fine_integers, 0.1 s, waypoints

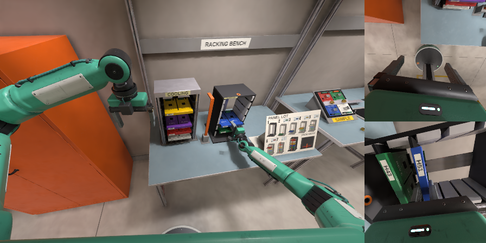R 779 -387 900, 99 12 -1, 1 0 100, 18. L 476 159 1211, 0 0 -100, 0 -100 0, 110. Base. Camera 139 -3 1529, 73 -2 -68, -3 -100 0
77945,-38748,89990,11538,13025,12937,1788,47550,15865,121066,-31409,-14,34,11000,0,0,0

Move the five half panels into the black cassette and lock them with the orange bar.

77943,-38759,89990,11507,12924,13019,3388,47548,15840,121050,-31416,-16,18,11000,-30,21,-2
